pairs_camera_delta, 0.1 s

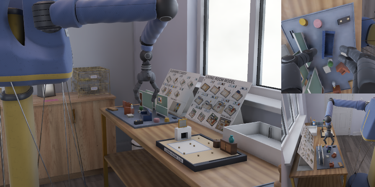R 33 34 1930, 0 99 17, -99 2 -14, 62, tips 0 -43 177, 15 41 178, -15 41 178. Base. Camera 508, -2 -98 -18

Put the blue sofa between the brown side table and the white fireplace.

position x=-1 y=+24 z=+7 rotation rx=+0.3 ry=+0.0 rz=+0.0 grip=+1 thumb thumb_x=+0 thumb_y=+0 thumb_z=+0 middle middle_x=+0 middle_y=+0 middle_z=+0 | base forward=+0 left=+0 turn_left=+0.0
